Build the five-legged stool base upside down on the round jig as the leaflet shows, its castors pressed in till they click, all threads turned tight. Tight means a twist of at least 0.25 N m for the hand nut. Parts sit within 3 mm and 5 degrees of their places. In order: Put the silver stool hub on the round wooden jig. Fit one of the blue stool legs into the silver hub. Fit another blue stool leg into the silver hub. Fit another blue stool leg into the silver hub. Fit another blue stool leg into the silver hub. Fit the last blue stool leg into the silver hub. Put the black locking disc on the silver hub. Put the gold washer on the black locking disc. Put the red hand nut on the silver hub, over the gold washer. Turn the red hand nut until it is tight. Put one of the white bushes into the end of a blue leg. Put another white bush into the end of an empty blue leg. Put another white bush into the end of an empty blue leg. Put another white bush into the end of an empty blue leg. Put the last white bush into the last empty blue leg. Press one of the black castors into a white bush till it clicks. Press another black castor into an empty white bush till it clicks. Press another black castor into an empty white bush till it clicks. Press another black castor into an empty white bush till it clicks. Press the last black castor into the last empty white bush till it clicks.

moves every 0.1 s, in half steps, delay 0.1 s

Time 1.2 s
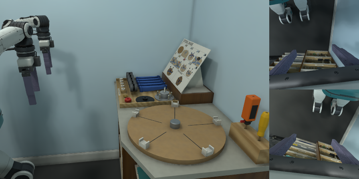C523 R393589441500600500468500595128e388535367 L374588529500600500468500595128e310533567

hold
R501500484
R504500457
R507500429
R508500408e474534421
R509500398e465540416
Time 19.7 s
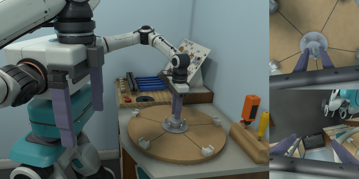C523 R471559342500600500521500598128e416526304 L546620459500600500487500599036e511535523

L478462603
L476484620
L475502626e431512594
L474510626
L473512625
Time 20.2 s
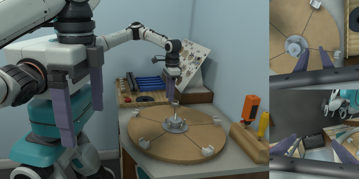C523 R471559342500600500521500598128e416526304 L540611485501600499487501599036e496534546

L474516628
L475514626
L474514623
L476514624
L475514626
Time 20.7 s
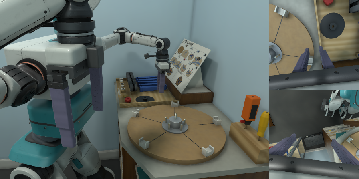C523 R471559342500600500521500598128e416526304 L533614520500600499487501599036e473545566

L475514626
L475514626
L475516626
L476520624e451530505
L478528612
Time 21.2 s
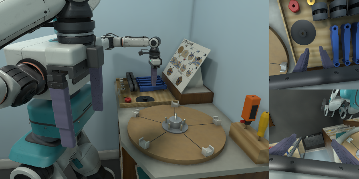C523 R471559342500600500521500598128e416526304 L526618555500600499487501599036e452555572

L485534583
L490530554
L496516523
hold
hold
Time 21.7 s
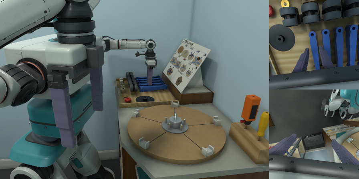C523 R471559342500600500521500598128e416526304 L522625574500600499487501599036e446558572

hold
hold
L502512501500498500500
L501524503
L499532502
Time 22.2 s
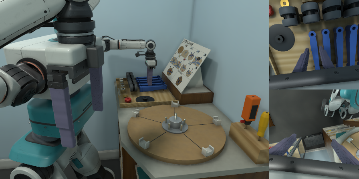C523 R471559342500600500521500598128e416526304 L522627574500600500486500599036e447558572

L500532500
L500526500
L500520500
L500512500
hold
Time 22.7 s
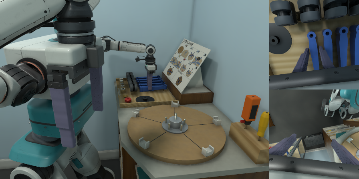C523 R471559342500600500521500598128e416526304 L522634574500600500486500599036e447557572

hold
L500498500500500500464
hold
hold
hold
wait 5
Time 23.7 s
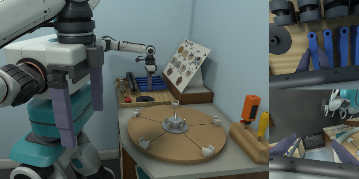C523 R471559342500600500521500598128e416526304 L522634575500600500486500599026e447557572

hold
L500496500
L500468500
L501438494500498500500
L502422464500490500500e503506499
L502424432500482500500
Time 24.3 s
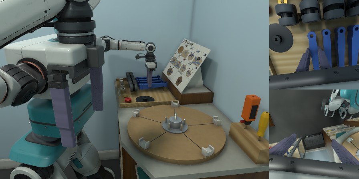C523 R471559342500600500521500598128e416526304 L522625573500600500484500599026e447558572

L506446404502472501500
L510472386499462502500
L515488377497456501500
L521494378498452499500
L526498377498448499500
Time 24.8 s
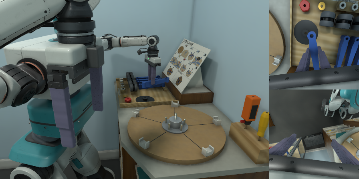C523 R471559342500600500521500598128e416526304 L524615548500600501457499590026e453554572

L531500377497446501500
L538500381497444501500e592454463
L544498382498444499500e596452453
L549498385498448499500e595454441
L551502386498450499500e595462430
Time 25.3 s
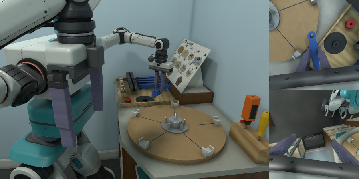C523 R471559342500600500521500598128e416526304 L533615515499600501418499557026e477543563

L558506390499454497500e587468423
L559512396499462497500
L550520420498472499500
L535526446498482499500
L520518472
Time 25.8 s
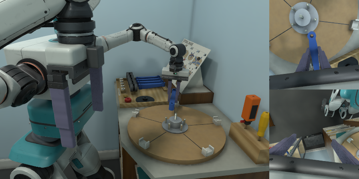C523 R471559342500600500521500598128e416526304 L548618485499600501402498520026e502536540

hold
hold
hold
L501500498498498499500
L504502498
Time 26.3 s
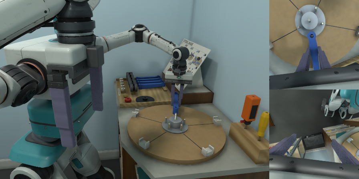C523 R471559342500600500521500598128e416526304 L550620483499600500402499518026e503536539

L503506499499498497500
L500510500
L499512502
L500510500
L500510500
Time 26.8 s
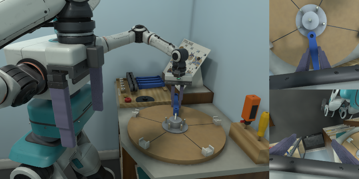C523 R471559342500600500521500598128e416526304 L550622483501600499401501516026e503537540

L503512499
L501512498
L500510500
L500510500
L500510500
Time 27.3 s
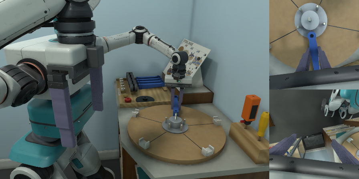C523 R471559342500600500521500598128e416526304 L550625483501600499401501516026e503539539

L500510500
L500510500
L500512500
L500514500
L500514500
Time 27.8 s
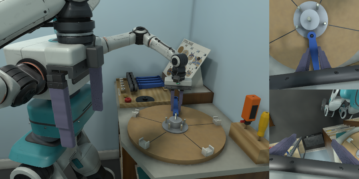C523 R471559342500600500521500598128e416526304 L550628483501600500401501516026e504539539

L500512500
L500500500500500500500
hold
hold
hold
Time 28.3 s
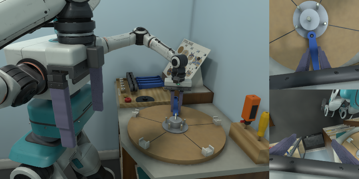C523 R471559342500600500521500598128e416526304 L550628483501600500401501516026e504540539

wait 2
L499500502499500502500
L499498502497498501500
L497498501496496502500
L499498502495496502500
L500500500496500502500
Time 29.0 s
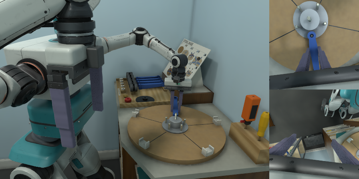C523 R471559342500600500521500598128e416526304 L550628483500600499401500515026e503540539

L500502500496504502500
L503502499497506501500
L503500499497502501500
L503500499497502501500
L500502500497500501500
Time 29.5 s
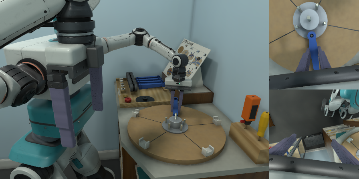C523 R471559342500600500521500598128e416526304 L550628483498600495401499517026e503541540

L500504500
L500506500498500499500
L500508500
hold
hold
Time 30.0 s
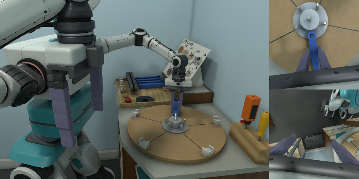C523 R471559342500600500521500598128e416526304 L550630483499600494401500516026e503542541

L500500500500500500500
hold
hold
hold
hold
L500500500500500500510
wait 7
